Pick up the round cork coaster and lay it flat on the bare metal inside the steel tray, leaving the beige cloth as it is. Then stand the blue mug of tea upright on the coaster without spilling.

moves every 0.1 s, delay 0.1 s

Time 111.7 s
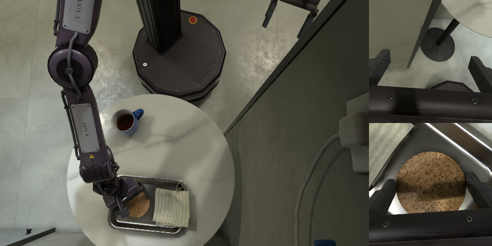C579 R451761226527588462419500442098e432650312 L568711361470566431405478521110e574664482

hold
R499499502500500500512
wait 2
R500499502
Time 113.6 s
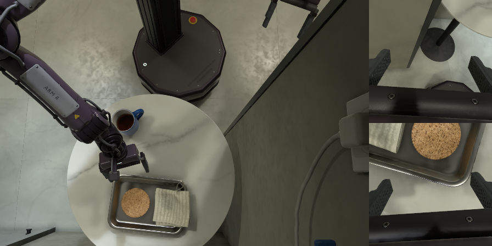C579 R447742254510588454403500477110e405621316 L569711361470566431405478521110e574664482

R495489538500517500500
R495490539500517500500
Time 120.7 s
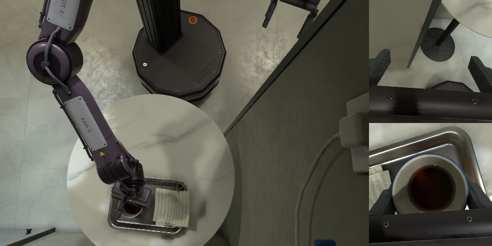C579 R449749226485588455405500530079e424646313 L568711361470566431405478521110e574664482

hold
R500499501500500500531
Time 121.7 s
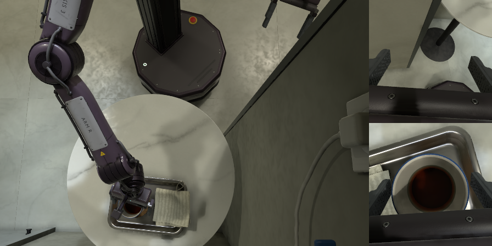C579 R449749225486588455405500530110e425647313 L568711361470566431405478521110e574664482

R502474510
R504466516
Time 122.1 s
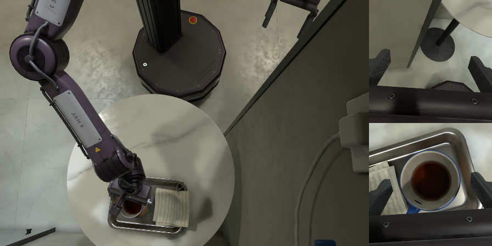C579 R450738229486588455405500530110e417640313 L568711361470566431405478521110e574664482

R508460526
R507466524
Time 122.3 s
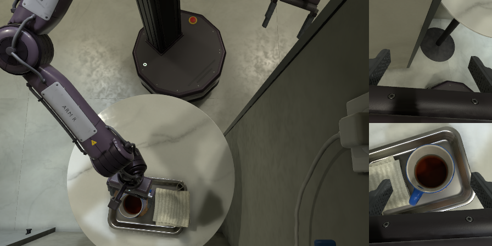C579 R452729235486588455405500530110e412632313 L568711361470566431405478521110e574664482

R505475518
R503483512
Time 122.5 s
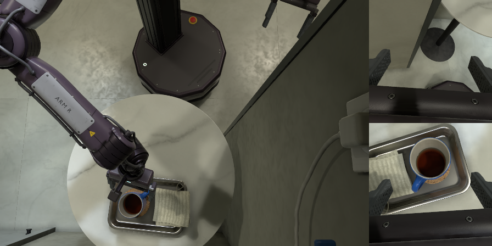C579 R453722240486588455405500530110e409626313 L568711361470566431405478521110e574664482

R501492507
hold
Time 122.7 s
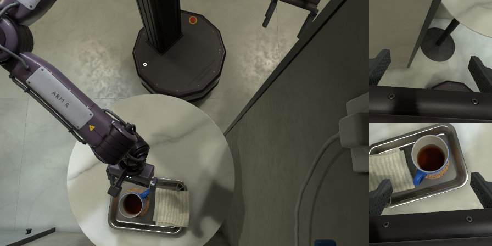C579 R454718242486588455405500530110e408623313 L568711361470566431405478521110e574664482

hold
hold
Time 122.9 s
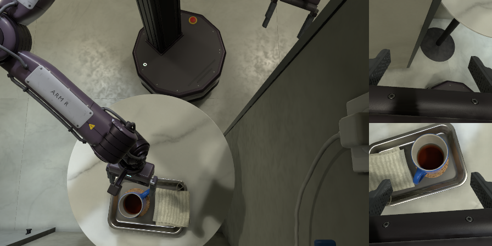C579 R454717243485588455405500530110e408623313 L568711361470566431405478521110e574664482

hold
hold
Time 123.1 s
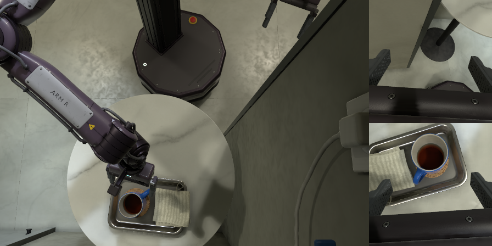C579 R454718243486588455405500530110e408623313 L568711361470566431405478521110e574664482

hold
hold
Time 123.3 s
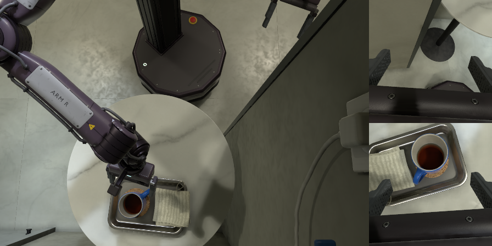C579 R454718243485588455405500530110e408623313 L568711361470566431405478521110e574664482

hold
hold
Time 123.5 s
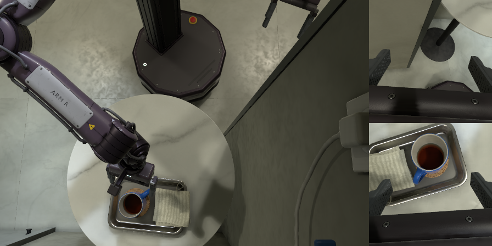C579 R454718243485588455405500530110e408623313 L568711361470566431405478521110e574664482

done
